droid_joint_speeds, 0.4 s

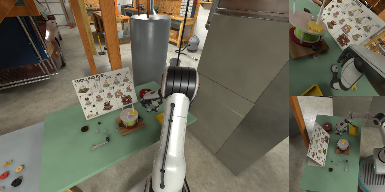R joints 45 32 100 38 55 -121, 568 -313 14, 2 1 -100, 91 42 2, 26, tips 23 33 155, 23 100 157, 9 62 105, -14 57 94, -31 55 84. Torso joints 444. Base. Camera 12 107 722, 64 -43 -63, -56 -83 0

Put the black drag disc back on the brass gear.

[0.00, 0.04, 0.01, 0.04, -0.03, -0.04, 0.87, 0.002, 0.015, 0.000, 0.003, -0.013, 0.002, 0.000, 0.000, 0.000, 0.000, 0.000, 0.000, 0.000, 0.000, 0.000, 0.000, 0.000, 0.000, 0.000]
